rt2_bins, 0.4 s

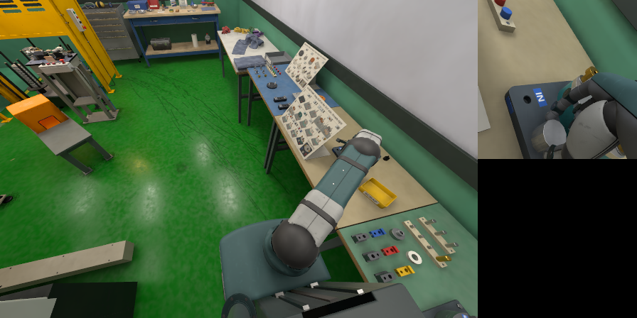R 494 -616 47, 0 1 -100, 55 -83 -1, 14, tips 5 26 124, 24 65 125, 7 45 70. Base. Camera 14 158 818, 59 -12 -80, -20 -98 0

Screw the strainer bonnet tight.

0 127 127 128 128 128 128 248 129 125 129 126 131 130 128 128 128 128 128 128
